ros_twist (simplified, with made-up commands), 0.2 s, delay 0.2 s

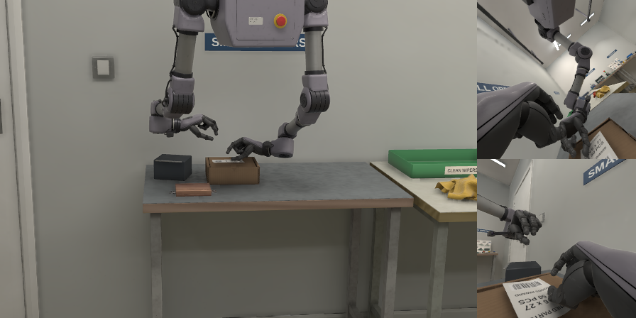R 331 -31 92, 20 79 -57, 78 23 58, 7, tips 14 33 123, 22 66 125, 5 44 74, -11 40 66, -27 38 60. L 322 54 184, -13 -77 -63, 18 60 -78, 13, tips 15 -33 125, 22 -60 125, 5 -61 125, -11 -40 66, -27 -37 59. Base. Camera -2149 840 671, 92 -33 -22, -34 -94 1

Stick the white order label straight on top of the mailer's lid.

right_twist: {linear: {x: 0.000, y: 0.000, z: 0.000}, angular: {x: 0.00, y: 0.00, z: 0.00}}
right_gripper: {position: 0.044}
right_thumb: {thumb_x: 0.008, thumb_y: 0.001, thumb_z: 0.002}
right_index: {index_x: 0.000, index_y: 0.000, index_z: 0.000}
right_middle: {middle_x: 0.000, middle_y: 0.000, middle_z: 0.000}
right_ring: {ring_x: 0.000, ring_y: 0.000, ring_z: 0.000}
right_little: {little_x: 0.000, little_y: 0.000, little_z: 0.000}
left_twist: {linear: {x: -0.001, y: 0.003, z: -0.002}, angular: {x: 0.00, y: 0.00, z: 0.00}}
left_gripper: {position: 0.013}
left_thumb: {thumb_x: 0.000, thumb_y: 0.000, thumb_z: 0.000}
left_index: {index_x: 0.000, index_y: 0.000, index_z: 0.000}
left_middle: {middle_x: 0.000, middle_y: 0.000, middle_z: 0.000}
left_ring: {ring_x: 0.000, ring_y: 0.000, ring_z: 0.000}
left_little: {little_x: 0.000, little_y: 0.000, little_z: 0.000}
cmd_vel: {linear: {x: 0.000, y: 0.000}, angular: {z: 0.00}}
